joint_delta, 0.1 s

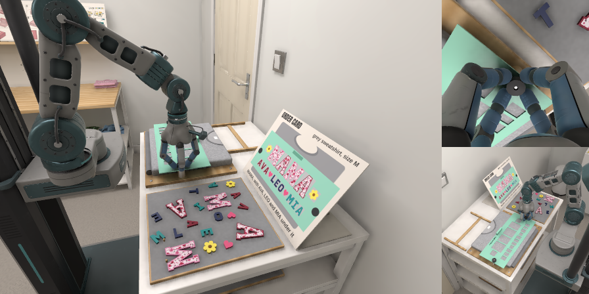R joints 86 -97 9 125 0 46 -165, 372 -102 68, 0 0 -100, -100 5 0, 24, tips 0 -20 158, 22 0 157, 0 23 158, -21 0 158. Torso joints 576. Base. Camera 307 -775 507, 26 83 -49, 96 -28 2

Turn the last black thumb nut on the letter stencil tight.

R500500500500500500527498t500503499i495500498m500497498r505500499 B500500500
